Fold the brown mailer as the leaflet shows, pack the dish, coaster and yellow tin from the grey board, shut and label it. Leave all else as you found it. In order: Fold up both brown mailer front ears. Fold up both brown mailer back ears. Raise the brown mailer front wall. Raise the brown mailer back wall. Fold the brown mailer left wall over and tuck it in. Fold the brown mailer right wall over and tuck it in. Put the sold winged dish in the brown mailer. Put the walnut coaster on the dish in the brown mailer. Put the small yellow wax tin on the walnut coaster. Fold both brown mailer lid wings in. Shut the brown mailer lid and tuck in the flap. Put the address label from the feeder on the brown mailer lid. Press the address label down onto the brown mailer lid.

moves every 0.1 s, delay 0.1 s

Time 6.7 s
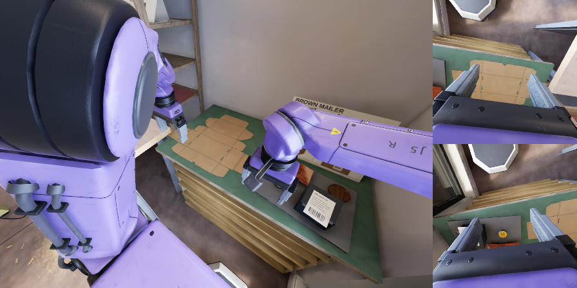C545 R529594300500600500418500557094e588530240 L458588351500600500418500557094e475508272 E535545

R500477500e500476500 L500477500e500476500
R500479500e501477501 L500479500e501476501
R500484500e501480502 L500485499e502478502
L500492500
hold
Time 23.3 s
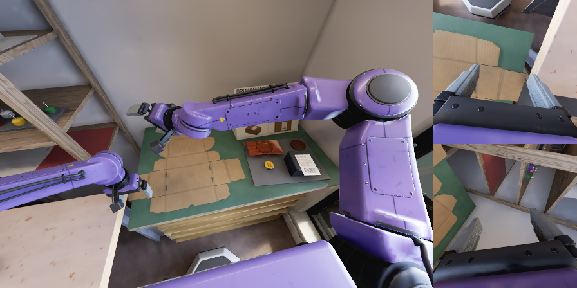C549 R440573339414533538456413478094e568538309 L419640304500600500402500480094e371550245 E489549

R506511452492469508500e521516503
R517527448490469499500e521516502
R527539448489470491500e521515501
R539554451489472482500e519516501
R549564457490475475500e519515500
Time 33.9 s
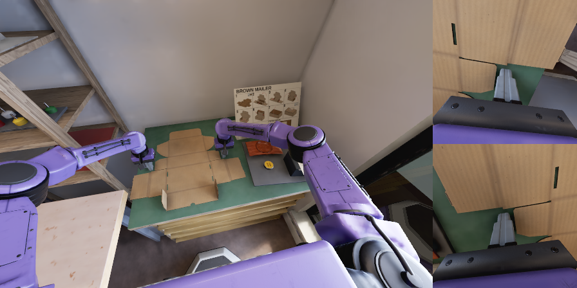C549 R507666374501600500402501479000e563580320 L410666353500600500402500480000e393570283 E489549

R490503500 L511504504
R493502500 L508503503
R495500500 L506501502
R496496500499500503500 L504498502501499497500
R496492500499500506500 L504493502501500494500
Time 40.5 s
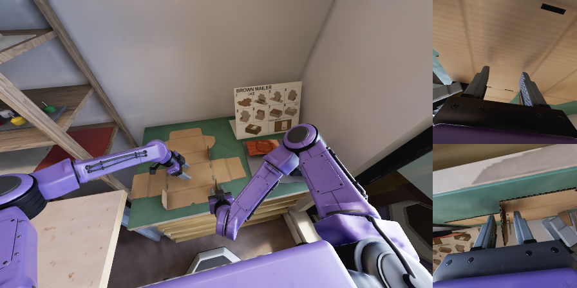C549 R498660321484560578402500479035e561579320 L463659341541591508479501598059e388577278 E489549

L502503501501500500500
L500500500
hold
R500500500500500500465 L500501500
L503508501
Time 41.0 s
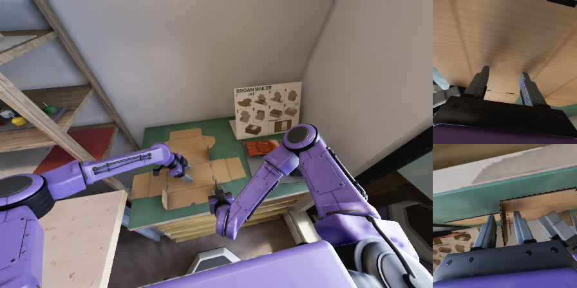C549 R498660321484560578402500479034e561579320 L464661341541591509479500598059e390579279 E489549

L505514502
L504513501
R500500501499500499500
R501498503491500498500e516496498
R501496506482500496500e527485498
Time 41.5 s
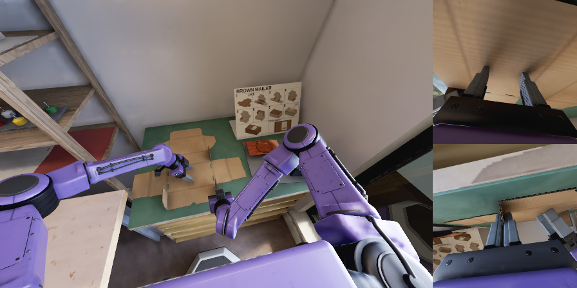C549 R498660322484561578402501479006e561579321 L465664342541591509479500598059e391580281 E489549

R501494509473500494500e533474496 Le501504500
R501494511468500493500e523464494
R500494512464500492500e518466494
R498494514463501493500e512477495
R497495516464501493500e504492498
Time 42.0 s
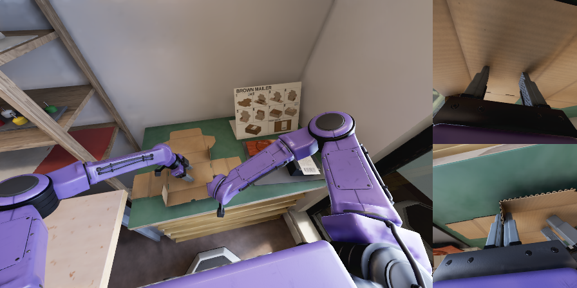C548 R498657325493591541402502479007e572567319 L466663343541591510479499598059e391581281 E489549

R497497517464501493500e496502501
R497499517465501493500e487511504
R496501517465501493500e478517506
R496504516465501493500e469524507
R496506516465501492500e458527506
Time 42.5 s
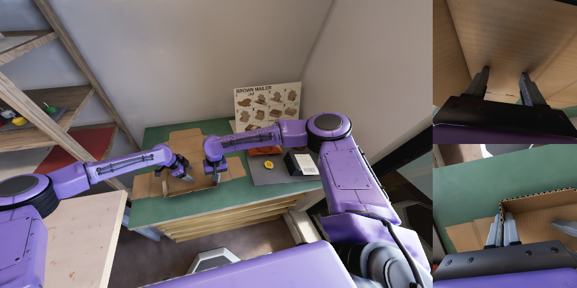C549 R497655330505598482402500478007e570567319 L465663342541591510478499598059e391581281 E489549

R496509515466501492500e450533503
R496510514469501493500
R496510510479501495500
R497508505491500498500
hold
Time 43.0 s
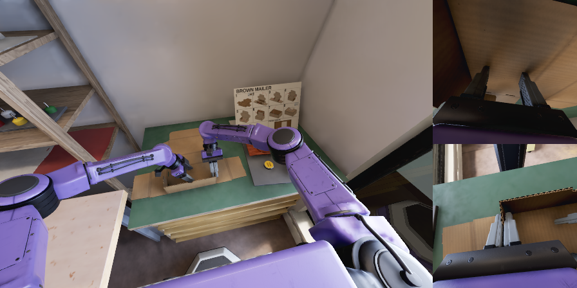C549 R495656335514577438402500478006e548581320 L465663342541591509478500598059e391581281 E489549

hold
hold
L493488498499500500496
L486468496500499500500
L482449495
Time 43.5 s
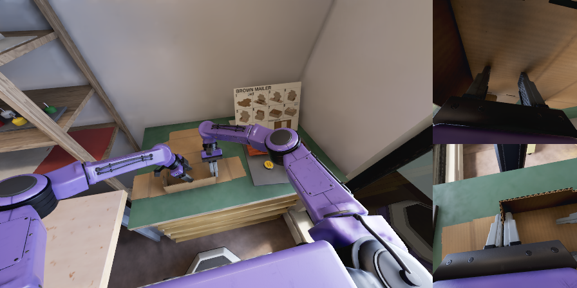C549 R495656335514577437402499478007e546582320 L464661341541591509478500598055e390580280 E489549

L482445491e479473480
L488451480e479477477
L495463468e479482475
L505484458e484487479
L515504457499500500495e491496488
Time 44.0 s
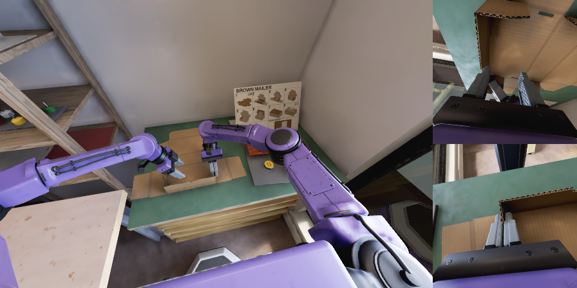C549 R495655335514577438402500478006e547581320 L459640332541591511477499597055e380568270 E489549

L524526471e503507505
L529540490499500499480
L529550504
L526550508
L517534507
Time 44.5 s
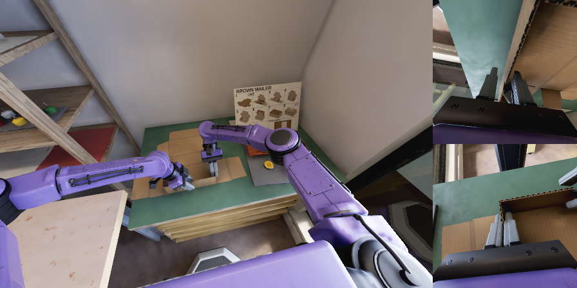C549 R495656335514577438402500478006e547582319 L470655324541591509477500597030e383572273 E489549

hold
L501503502
L499501501500500500500
hold
L499501501500500500470
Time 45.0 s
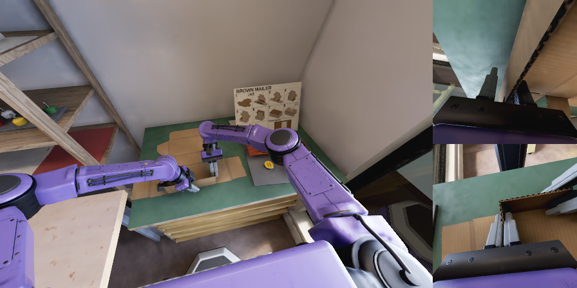C549 R495656335514577438402500478006e547582320 L473661325541591510477500597030e387576278 E489549

hold
L499500501
hold
hold
hold
R499505500502501500524
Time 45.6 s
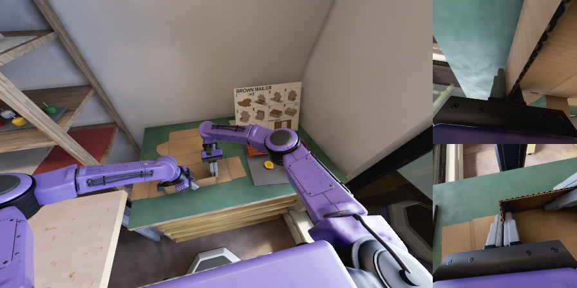C549 R495656335514577437402500478006e546582319 L473661325541591511477499597007e387575278 E489549

hold
hold
R500501501501500500500
R499493506
R497481515
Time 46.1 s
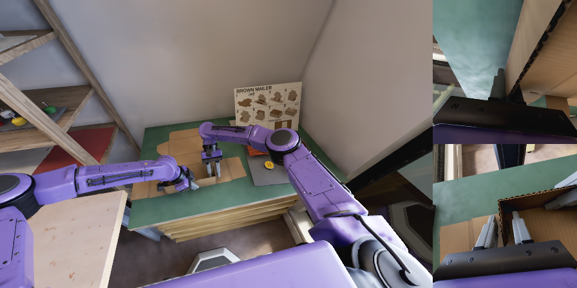C549 R495657335513578438402500479030e547582319 L473661325541591510477500597007e387575277 E489549

R495468526505496501510
R497460535513490504500
R498464535517482507512e503475501
R500475531516475510500e507483501
R500489526513470512511e506494502 L502500500499501500500
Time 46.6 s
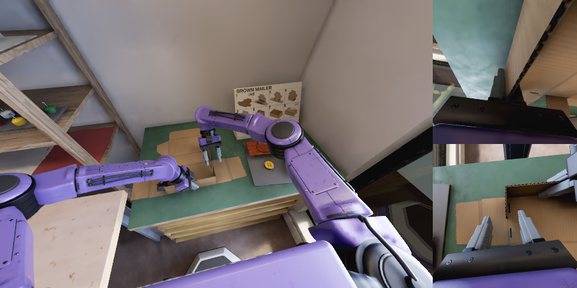C549 R494643348517587453407499464051e545574319 L474661325541591510477499597007e388575277 E489549

R500495526512468513500e510498502 L505500502
R500498526511468513510 L507501504499502500500
R500498526511468512500 L508501505500502500500
R500498526511468512510 L508501505500502500500
R499498526511468513500 L508500504500502500500
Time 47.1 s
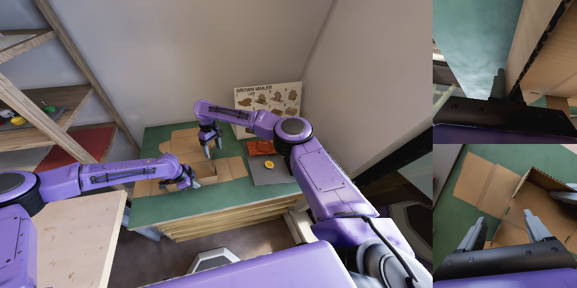C549 R494640360515596479437493423082e549572320 L476660326541591509479500598007e389575279 E489549

R500499525511468513511 L506500503
R499500525511468513500
R499504523509467511500
R497509520505466507500
R496518515502468503500e495524498 L500501500499501500500
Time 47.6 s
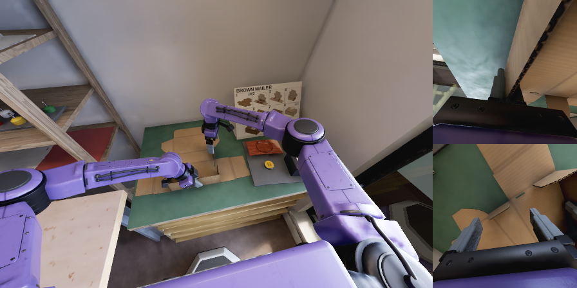C549 R493640371502600499485499401093e557573320 L478660327542591509480499598007e391575280 E489549

R495527511501471501500
R497540506501479501500e493518497 Le500504500
R498551502e490525497
R500546499e492526497
R500529498
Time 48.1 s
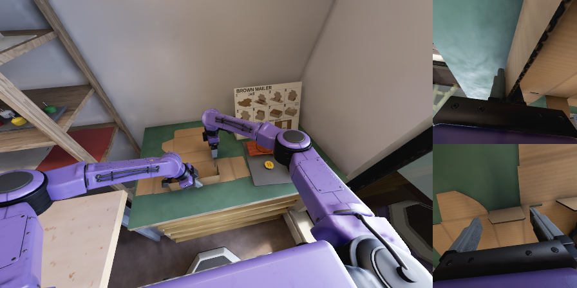C549 R492656375500600500520501402093e553583320 L478661327542591508481500598007e391577280 E489549

R500510499500500500500
hold
hold
hold
R503500489500501500500
R505499480
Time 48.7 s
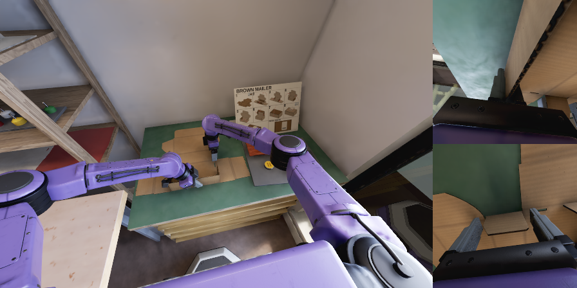C549 R492661375500600500520500402093e552588319 L478661327542591508481500598007e391577280 E489549

R506497479
R503495485
R501491489
R500486489
R501482487496500499500
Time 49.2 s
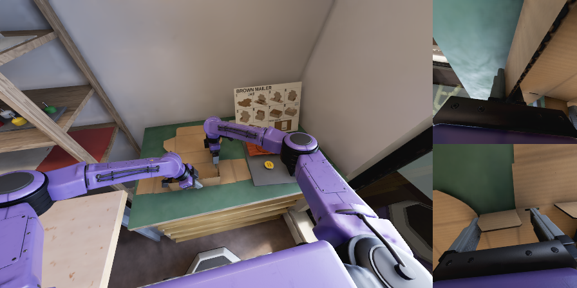C549 R494659369500600502519502402094e560586319 L478661326542591506484501599007e391577280 E489549

R502479484494500499500e506491501
R503480482493500499500e506492501
R503482481493500499494e507494500
R504488479493500499500 L499500505
R504493478494500499488
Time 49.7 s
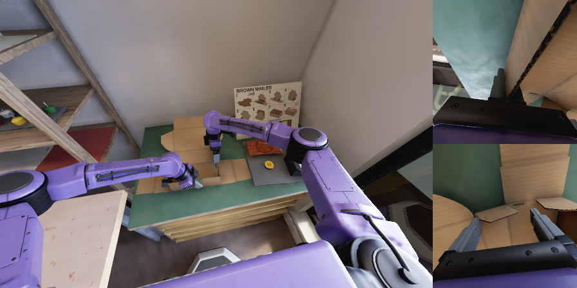C549 R495649364501600497519497402092e564581320 L478661326542591506484501599007e391577280 E489549

R505498476
R505503475496500499493
R505506475
R505510477
R504511481497500500500e509507498
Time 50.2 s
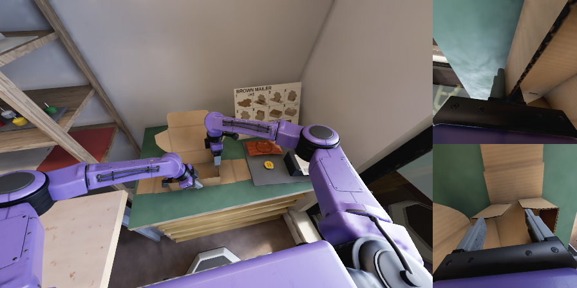C549 R497645355501600495519495402075e570578320 L478661327542591506484501599007e391577281 E489549

R504512486498500500500e508507498
R502511492
hold
R501509499
hold
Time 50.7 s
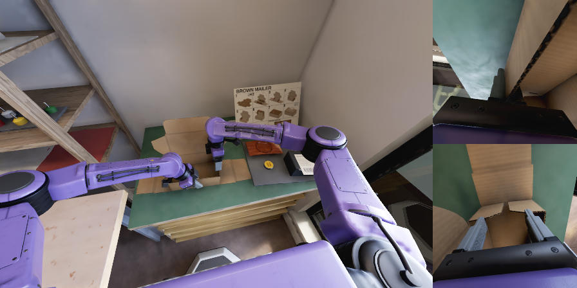C548 R497646349501600496519496402074e573578319 L478661327542591507484500599007e391577281 E489549

hold
R501509500
R502509495
R502509489
R502511490500503500500
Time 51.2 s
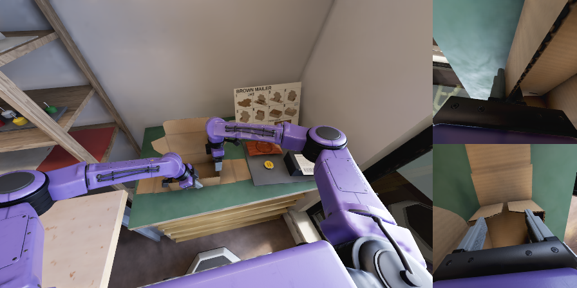C548 R498646348501600496519496402074e574578319 L478661327542591506484500599007e391577281 E489549

R500511494502505500500
R500510497502504500500
R501509498500502500495 L499500504500497500523
R500509498499501500500
hold
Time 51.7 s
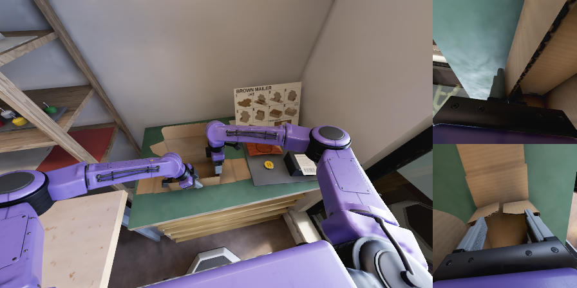C549 R498647345500600499515499401074e575578318 L478661327542591507483500599022e391577281 E489549

hold
L498497500
L488482496500502500500
Re500503500 L476465492500504500500e477484480
L468453490500504500500e471480472
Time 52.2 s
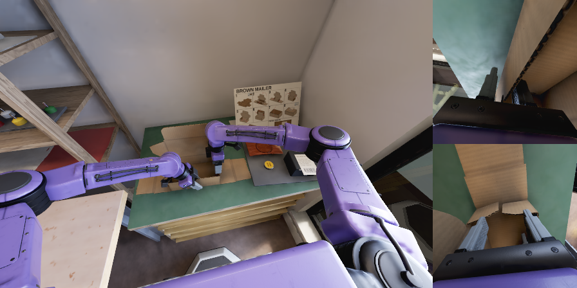C549 R498647345500600498515498401070e575578318 L476659327542591507482500598030e390576280 E489549

L464452491500501500494e472480469
L460461493498493502500e473481467
Re502507499 L456473496495485503491
L452486498493477505500
L450495500492472505494
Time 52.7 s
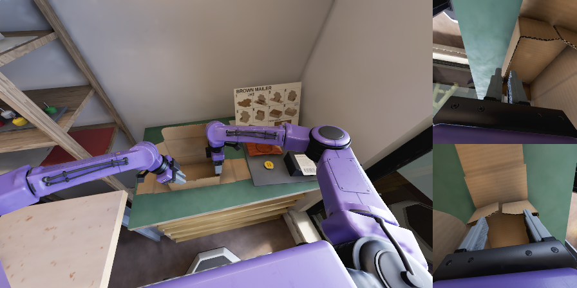C549 R498647345500600498515498401070e575578318 L460640323540591509476501597015e377567265 E489549

L450500502492470506500
L449504503491469506500
L450507506491469506500
L450510508491469506500
L450512510492469506500e497500493
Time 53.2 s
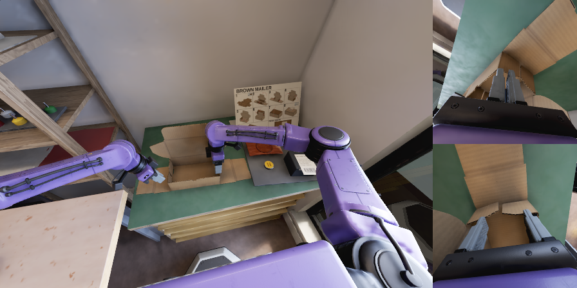C549 R498647345501600498515498401070e575578318 L437640324527595512435509576009e371563255 E489549

L451513510492469507497e498501496
L451513510492469506500
L452514510492469506491
L453516510492470506500
L457520510492470507500
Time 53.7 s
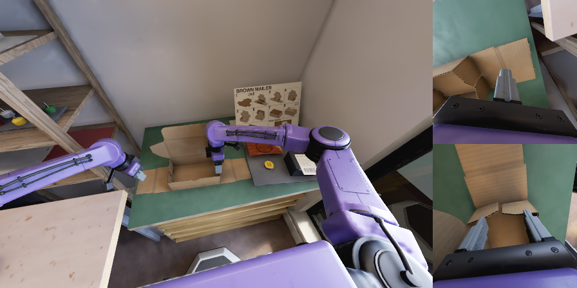C549 R498647345501600498515498401070e575578318 L414645328513599510406509534000e370563253 E489549

L463528509492470507500
L470535508493471506500e510509522
L481539506495479504500e509513520
L490538503498489502500e507515516
L497526501e504510509
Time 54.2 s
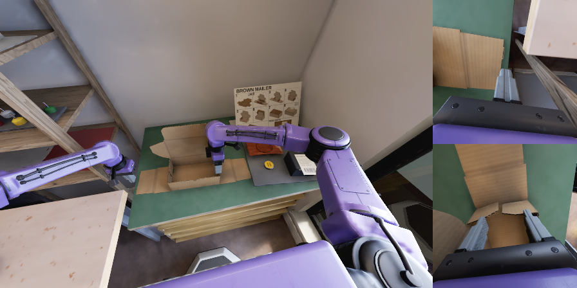C549 R498647345501600498515498401070e575578318 L398658331501600501401501489000e374565260 E489549

L500513501500500501500e501506502
Le500502500
hold
L500500501500500500500
hold
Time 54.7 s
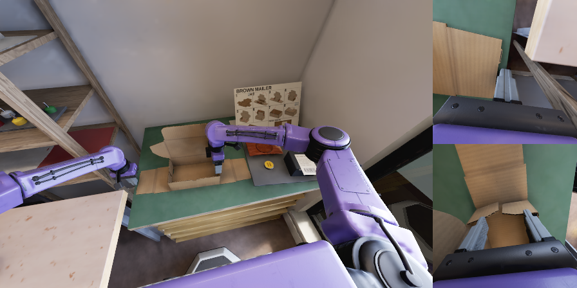C549 R498647345501600498515498401070e575578318 L397665332500600500401500486000e375568263 E489549

hold
hold
L500501502
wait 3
L500504500
L501507500500499500500
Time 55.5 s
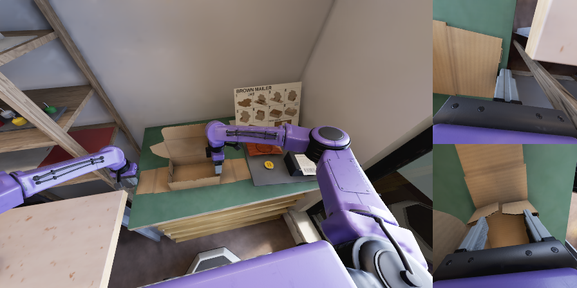C549 R498647345501600498515498401070e575578318 L397665332500600500401500486000e375568263 E489549

L504507501
L506504502
L507503502
L507502502
L507499502
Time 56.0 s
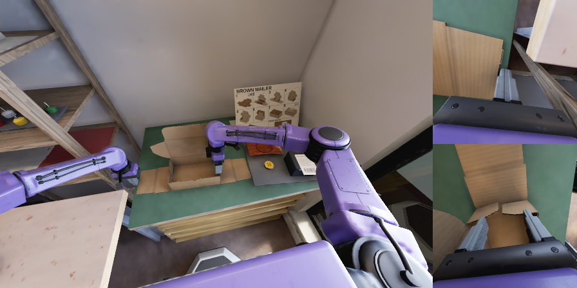C549 R498647345501600498515498401070e575578318 L398666332499600500401499485000e376568264 E489549

L505494502500500498500
L506486502501500493500
L509479503502500488500
L513475503503500485500
L517474504503500485500
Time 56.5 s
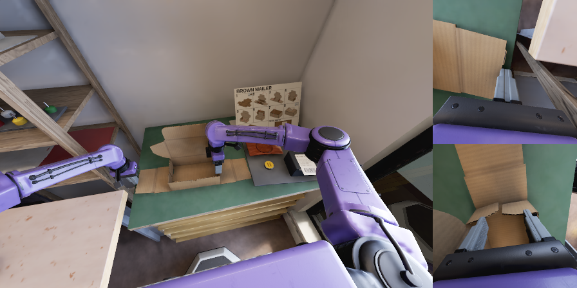C549 R498647345501600498515498401069e576578318 L400662332506600501401506485000e375567262 E489549

L521477505502500485500
L521480505502500487500
L511487504503500496500
R500509500 L497495503505499507500e497496493
L483509501507498514500e496498491
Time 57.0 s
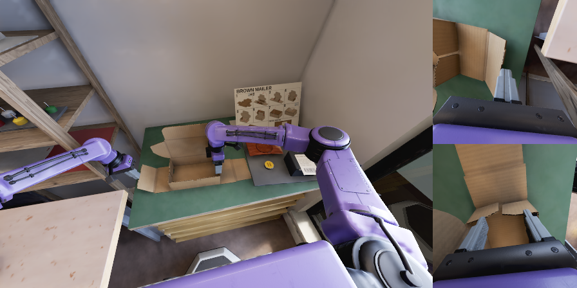C549 R498647345501600498515498401070e575578318 L406651333524597505404524485000e372566257 E489549

L477522499509498515500e495505491
L481534498510499513500
L489537500510499511500
L496526501507500507500
hold
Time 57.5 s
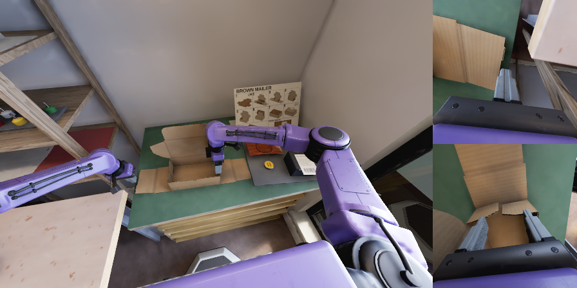C549 R498647345501600498515498401070e575578318 L398661333503598518401506485000e370567254 E489549

hold
L500501501
hold
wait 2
L504502502500500502500
L507502503500500503500
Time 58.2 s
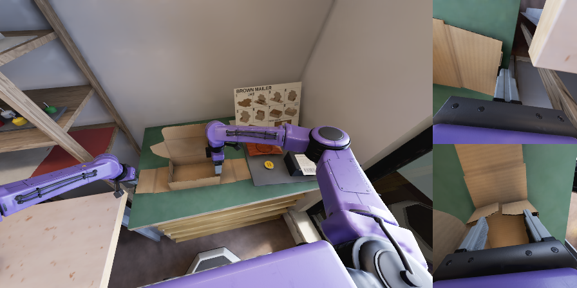C549 R498647345501600498515498401069e575578318 L398664333501598521401504485000e370568254 E489549

L507499502502500502500
L505494500504500498500
L506488500505500492500
L508482500505500487500
L512475501506500483500
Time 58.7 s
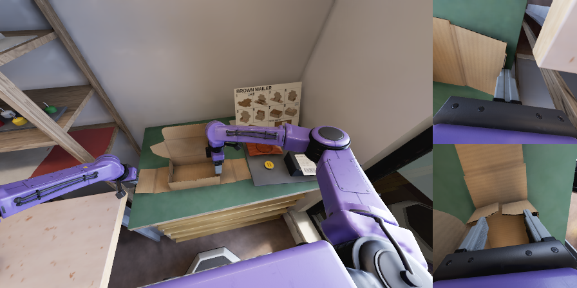C549 R498647345501600498515498401069e575578318 L400662333501597525401505485000e370567253 E489549

L516469503507499480500
L522464506509499480500
L526462508510498482500
L531463511511497487500e496503485
L532467514510496492510
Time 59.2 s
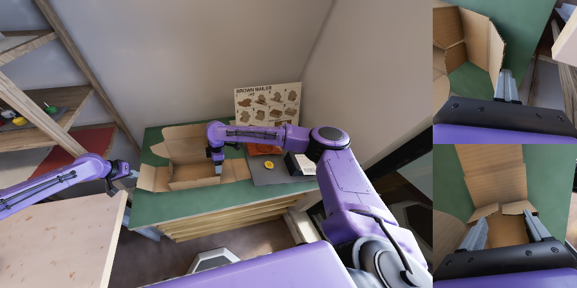C549 R498647345501600498515498401070e575578318 L408648334527589537407534486000e366568241 E489549

L533474515510496496500
L533480516510496499520
L534488517508497500500
L534495517506497501525
L535504517
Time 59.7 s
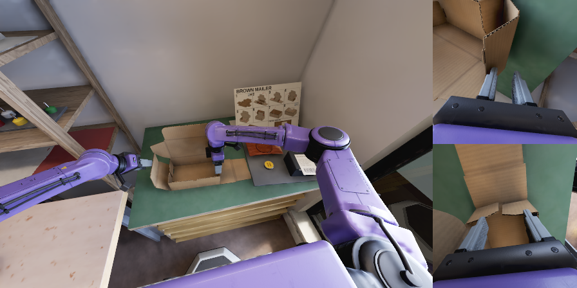C549 R498647345501600498515498401070e575578318 L422636340530580552410542487030e366566243 E489549

L534512515502499500524
L528520511e512506529
L522525508500500500511
L520525505
L520521504500500501476
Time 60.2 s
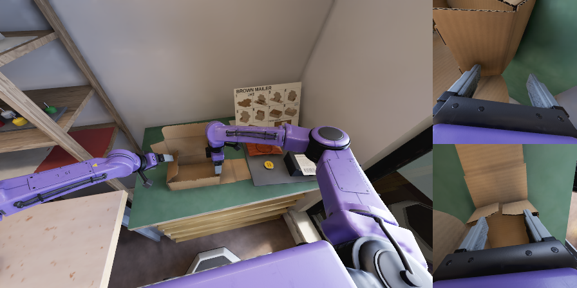C549 R498647345501600499515498401070e575578318 L436641346529578555411543487090e371566256 E489549

L519519503499500503500
L515519503499500507461
L508520502498501512500
L502519501497500516495
L498518501497500518500
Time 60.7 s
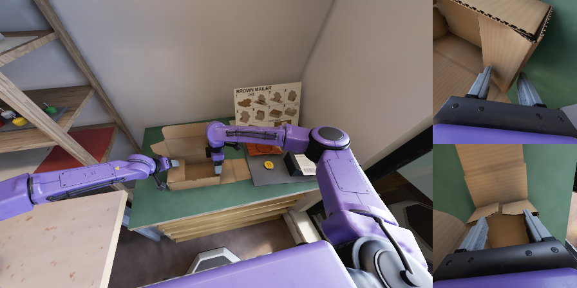C549 R498647345500600499515499401070e575578318 L444650347523581554408536486051e377568266 E489549

L496518501497500519496
L495517500497500520500
L495516500497500521500
L495512500497500516500
L494507501498500511500
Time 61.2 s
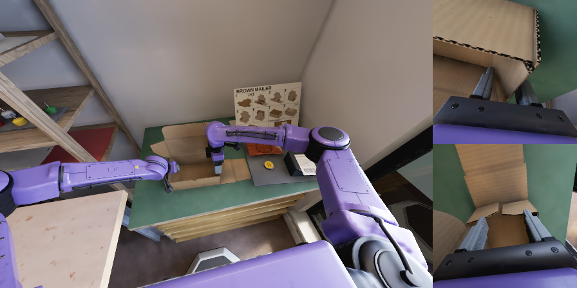C549 R498647345500600499515499401070e575578318 L443658346498586551401506485042e386567276 E489549

L492503500498500509500
L491501500498500509468
L493500500499500507500
L493499501
hold
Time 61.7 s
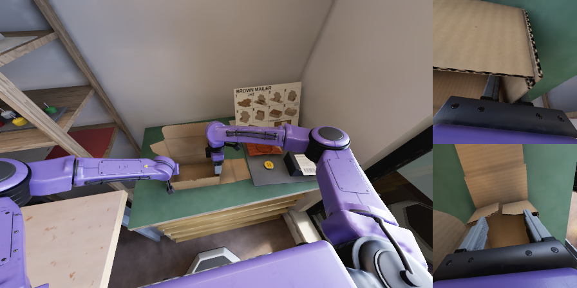C549 R498647345500600499515499401070e575578318 L440659346486586548401491486017e391565280 E489549

hold
hold
L496502502500499503508
L495502501e501503501
L495504501500500502500
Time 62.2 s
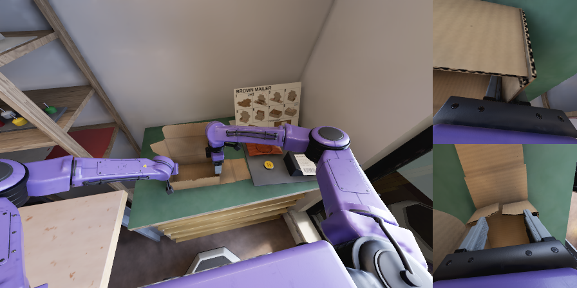C549 R497647345500600499515499401070e575578318 L439659346485586548401491486024e390565280 E489549

L496508501
L497512501
L497515501
L497518501
hold
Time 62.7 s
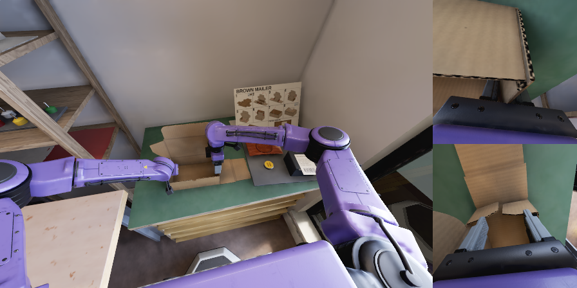C548 R497647345500600499514499401070e575578319 L439661346484586548402490486023e390566280 E489549

L497515502501500501511
L498514502
L498514503502500501500
hold
hold
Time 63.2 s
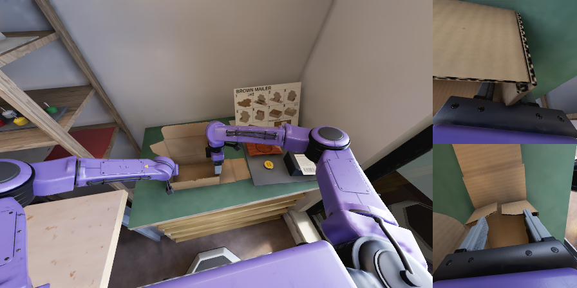C548 R497647345500600498514498401069e575579319 L439662346484587546402490486034e391566281 E489549

hold
L498513503
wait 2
L499502503
L499492502503499501476
L499491502
hold
